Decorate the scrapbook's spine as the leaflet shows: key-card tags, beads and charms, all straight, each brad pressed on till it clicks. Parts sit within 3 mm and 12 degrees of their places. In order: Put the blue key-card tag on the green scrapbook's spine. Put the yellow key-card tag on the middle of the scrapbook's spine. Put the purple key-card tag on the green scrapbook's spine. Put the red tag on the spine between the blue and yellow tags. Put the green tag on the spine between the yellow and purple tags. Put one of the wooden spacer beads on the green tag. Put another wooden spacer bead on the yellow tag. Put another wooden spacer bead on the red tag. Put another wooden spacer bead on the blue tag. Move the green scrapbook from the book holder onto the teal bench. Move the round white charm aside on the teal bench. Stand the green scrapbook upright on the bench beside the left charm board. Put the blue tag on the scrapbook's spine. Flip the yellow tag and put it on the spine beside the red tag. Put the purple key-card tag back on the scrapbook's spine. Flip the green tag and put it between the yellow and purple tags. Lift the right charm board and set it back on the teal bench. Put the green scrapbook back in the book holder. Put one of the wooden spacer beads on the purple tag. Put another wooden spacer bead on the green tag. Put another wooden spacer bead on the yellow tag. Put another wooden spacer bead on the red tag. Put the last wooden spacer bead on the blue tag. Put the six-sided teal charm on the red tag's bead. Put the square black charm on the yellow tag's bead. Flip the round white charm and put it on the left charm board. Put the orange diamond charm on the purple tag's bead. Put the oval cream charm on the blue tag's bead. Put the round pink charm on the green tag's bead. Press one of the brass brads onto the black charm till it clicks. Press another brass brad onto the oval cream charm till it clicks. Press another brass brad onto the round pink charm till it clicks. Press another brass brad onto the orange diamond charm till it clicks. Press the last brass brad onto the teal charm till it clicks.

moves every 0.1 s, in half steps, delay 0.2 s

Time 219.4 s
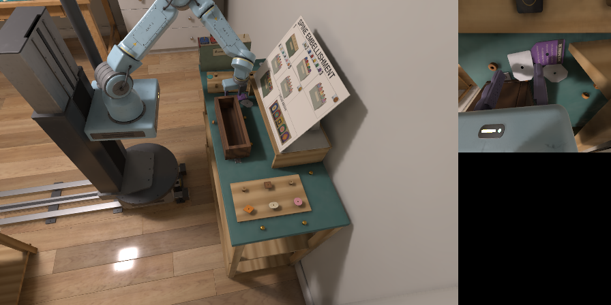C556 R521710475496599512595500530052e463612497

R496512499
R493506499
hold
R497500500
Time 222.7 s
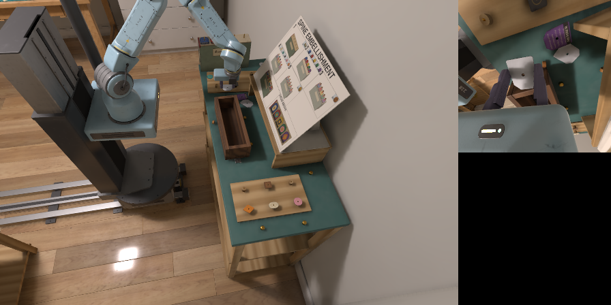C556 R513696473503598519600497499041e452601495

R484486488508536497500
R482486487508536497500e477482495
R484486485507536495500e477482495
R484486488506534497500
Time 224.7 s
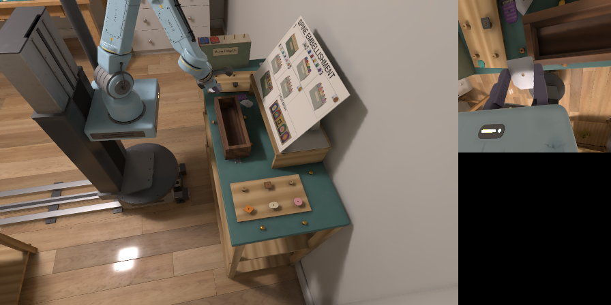C556 R498683450542588523522515404041e432582478

R498498452518530501500
R501498452521530500500e524504476
R499498450521530500500
R499498450518530501500
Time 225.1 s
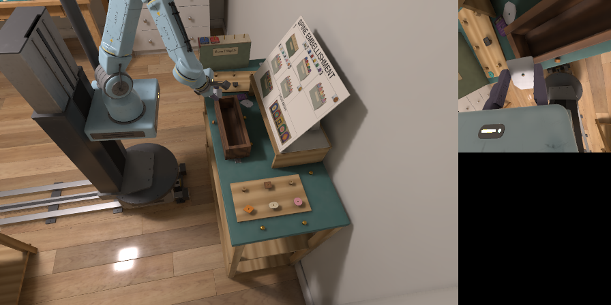C556 R498683439547584525499529404041e435582471

R499498450518532501500
R499498450518532501500
R498498449518530501500
R498498449520530502500
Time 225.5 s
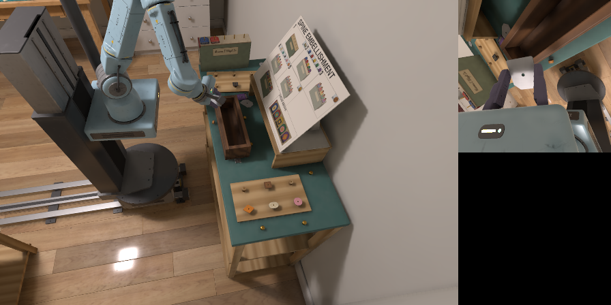C556 R497682429553581526477543413041e440583465

R499498450521532500500
R501496449520532499500
R499496450518530501500e517508475
R499498450518530501500
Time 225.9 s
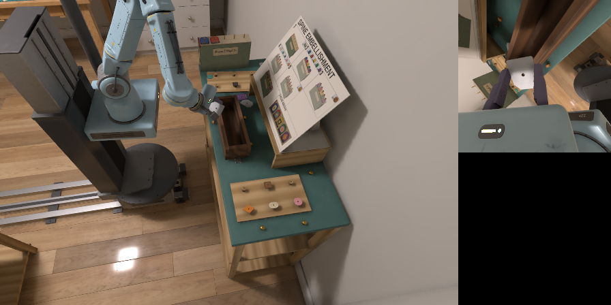C556 R497682417559577525457555428041e443584458

R499498450518532501500
R499498453518528501500
R499498469511518499500
R498500490503506500500
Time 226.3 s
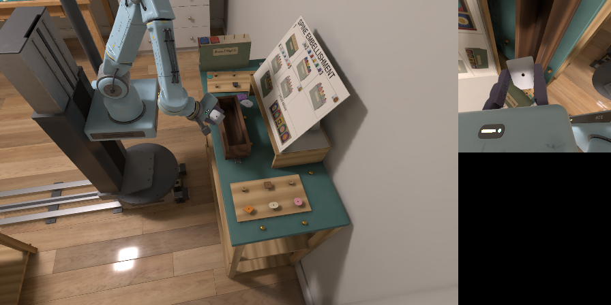C556 R497681407564574521443564449041e446586452

hold
hold
R502500480510512501500
R503500462518526501500
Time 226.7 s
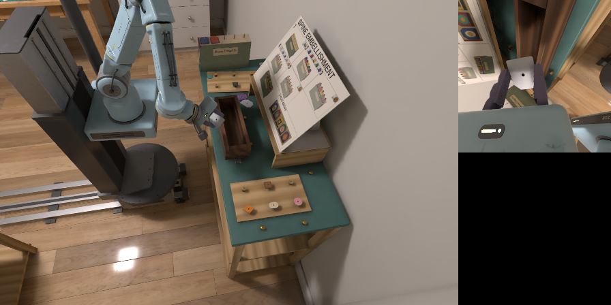C556 R497681404565574520440565454041e447586449

R502502456521528500500
R503502462524528500500
R506504467525526499500
R506504470525524499500
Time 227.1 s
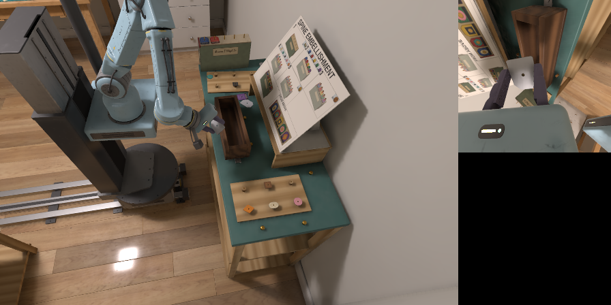C556 R497681397567571519433570474041e449587444

R507506474528522499500e516514471
R509508478530522500500
R512510484531522499500
R512510487530520497500
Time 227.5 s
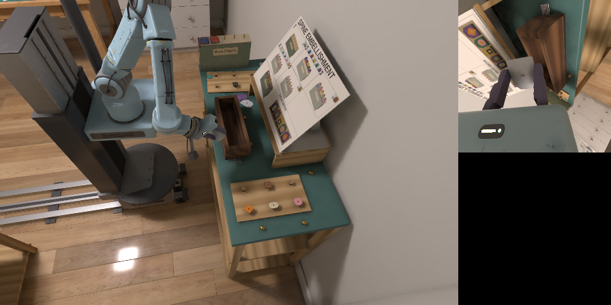C556 R499682390571567521431573502041e451590437

R512512487531518496500
R512512490531518496500
R514512491531518496500
R515510492532516497500
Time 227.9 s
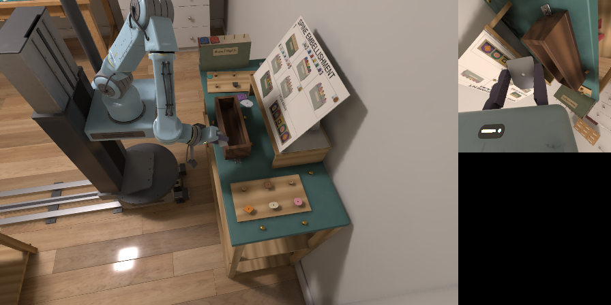C556 R501685387576560525435570529041e454593429

R515512492532516497500
R514512494531518496500
R514512491531518496500
R514512491532518497500
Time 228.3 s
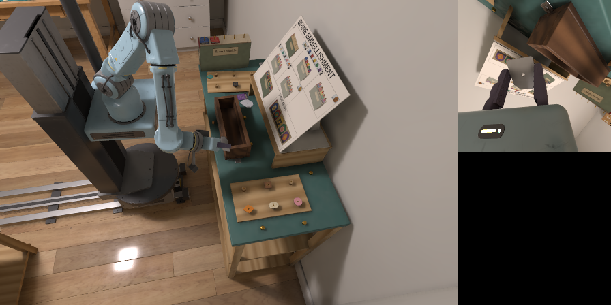C556 R505687386581552528442562553041e455596422

R514512491532518497500
R514510491532518497500e506518473
R515512489531516496500
R515512492531516496500
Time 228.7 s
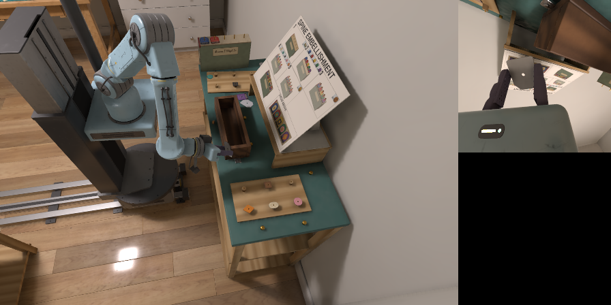C556 R508690384586543528452547574041e455600414

R512512490532518497500
R514512491532518497500
R515512489532518497500
R515512489531518496500
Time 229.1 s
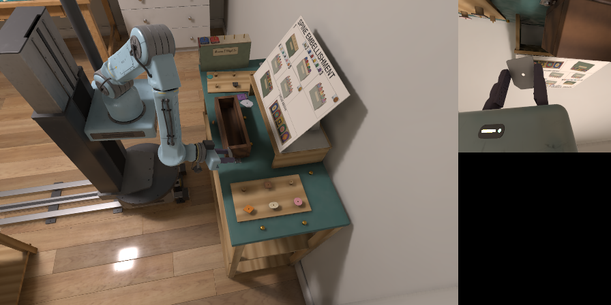C556 R511692382590534526464528589041e456604408

R515518489530516497500
R515526492527514497500
R517532496518512498500
R515534498510506498500
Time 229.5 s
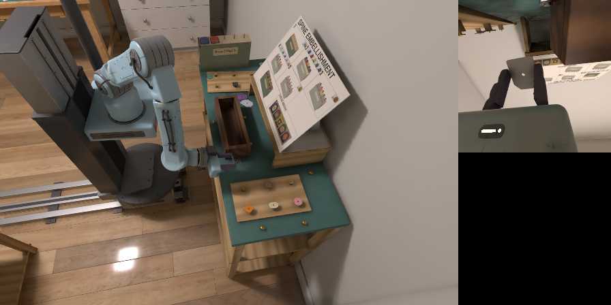C556 R515696380594526522476507597041e456608402

R516536501506502500500e522532491
R514538502
R513532506
R510528504
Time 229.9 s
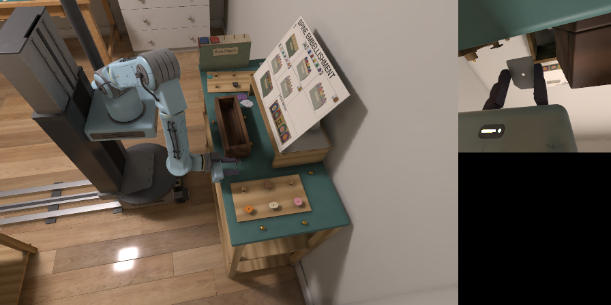C556 R518704379595523520480499598041e459615397

R504516501
R501506499
hold
R500500500
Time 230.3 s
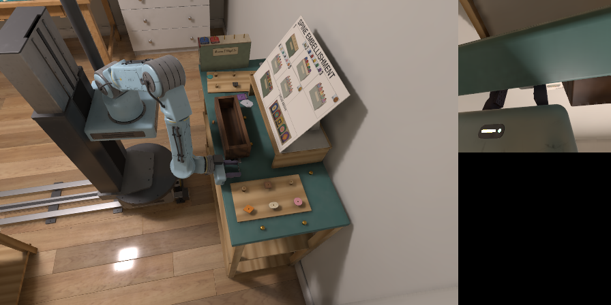C556 R520708380595523520480500598041e462620396

hold
R500502500
R500504500
R500504500
R500504500
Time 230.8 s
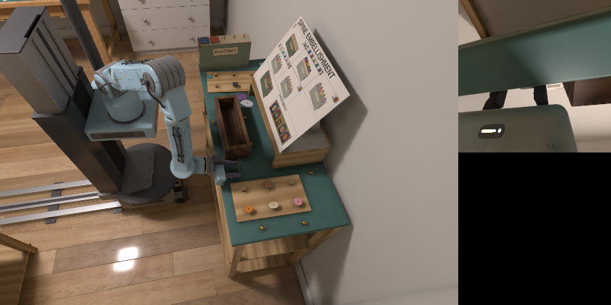C556 R520709380595523520480500598041e462620396

R500506500
hold
R500504500
R500504500
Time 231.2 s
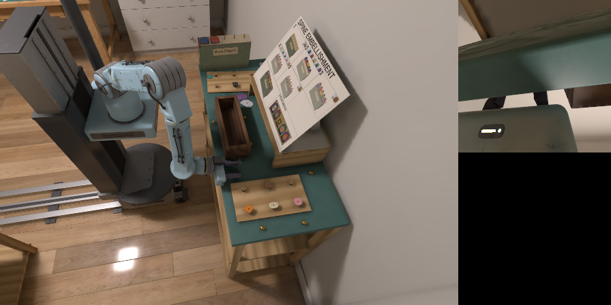C556 R520710380595523520480499598041e462621395

R500504500
R500504500
R500506500
R500500500
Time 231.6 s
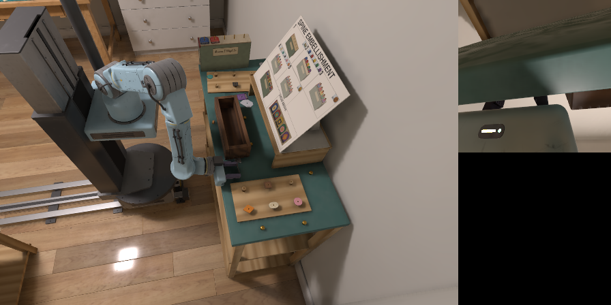C556 R520711380595523520480500598041e463622395

hold
hold
hold
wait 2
R500500500500500500514
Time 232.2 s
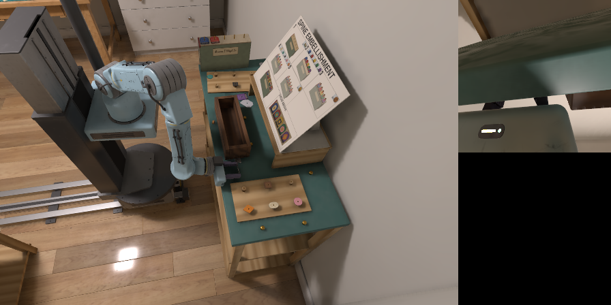C556 R520711380595523519480500598041e463622395

hold
hold
hold
hold
hold
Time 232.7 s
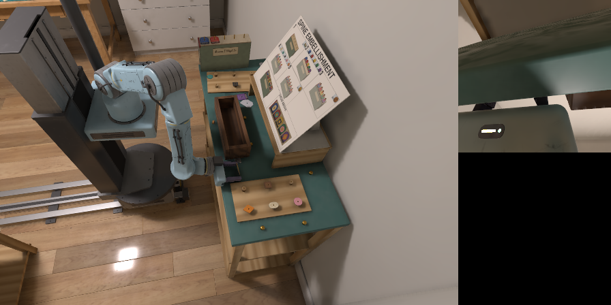C556 R520711380595523519480500598055e463622395

hold
R500500503
R499500507
R498500509
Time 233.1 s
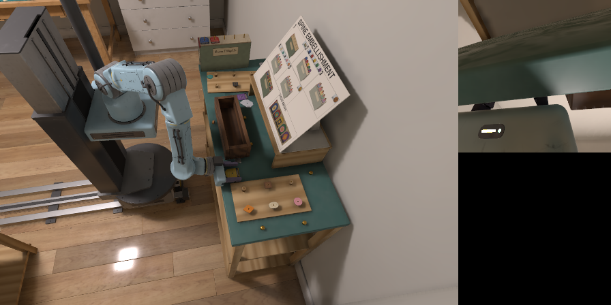C556 R520711380595523519480500598055e463622395

hold
hold
hold
hold
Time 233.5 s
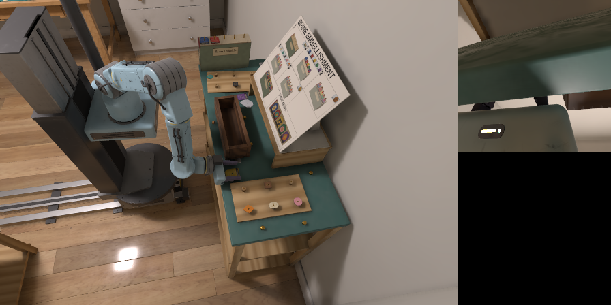C556 R519711381595523519480500598055e463622395

R496484499
R489466498
R484454496
R484452496
R483450498497498500500
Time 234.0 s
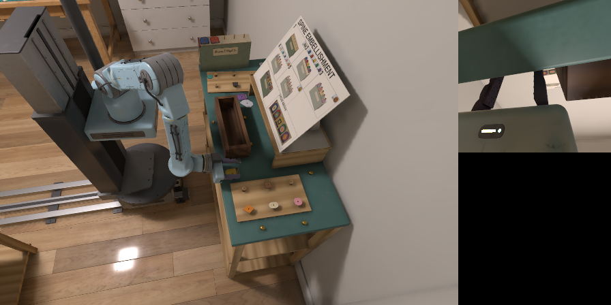C556 R518706381595523519480500598055e461619396

R480452498492496500500
R483460498483490501500
R484470499475486504500
R487480499469484504500
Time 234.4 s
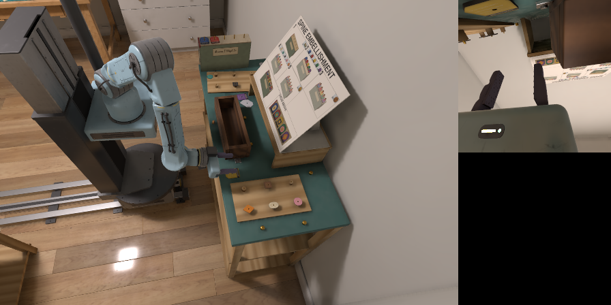C556 R514695380595525520478504597055e455609400

R490488499468482503500
R491492498468482503500e510492525
R490492499468482503500
R492492500469482504500
